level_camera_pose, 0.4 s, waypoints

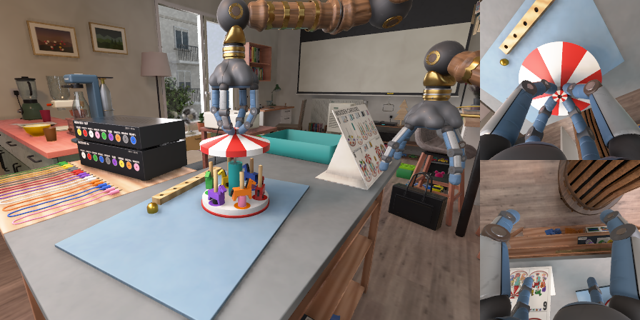R 517 216 682, 0 100 0, -100 0 -3, 195, tips 0 -110 179, 109 0 179, 0 109 179, -109 0 179. L -15 111 705, 0 100 0, 41 0 91, 23, tips 0 21 179, 21 0 178, 1 -21 179, -21 0 178. Base. Camera 346, 0 28 96, 100 0 0
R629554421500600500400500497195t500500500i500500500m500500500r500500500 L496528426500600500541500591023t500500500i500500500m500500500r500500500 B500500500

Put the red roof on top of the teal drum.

L496530426500600500541500591008t500479489i473503483m500530482r527498483
